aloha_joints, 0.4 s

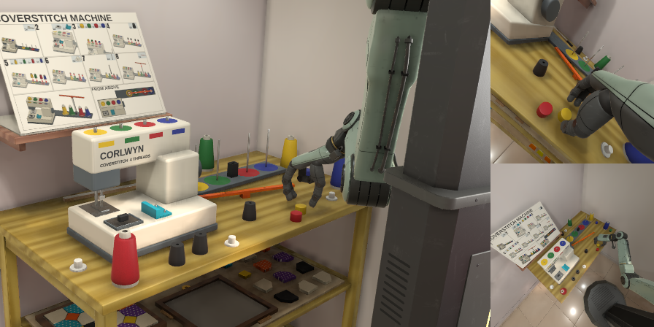R joints 36 14 87 35 -82 -62, 578 -205 48, 4 2 -100, 89 44 5, 47, tips 20 23 149, 31 89 150, 8 89 150, -13 48 79. Torso joints 675. Base. Camera -618 661 615, 83 -47 -31, -48 -88 6
[0.631, 0.249, 1.510, 0.613, -1.425, -1.078, 0.41, 0.020, 0.023, 0.149, 0.031, 0.089, 0.150, 0.008, 0.089, 0.150, -0.013, 0.048, 0.079, 0.675, 0.000, 0.000, 0.000]

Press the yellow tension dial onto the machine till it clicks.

[0.632, 0.246, 1.452, 0.619, -1.374, -1.116, 0.38, 0.020, 0.026, 0.149, 0.031, 0.087, 0.150, 0.008, 0.088, 0.150, -0.013, 0.048, 0.080, 0.675, 0.000, 0.000, 0.000]
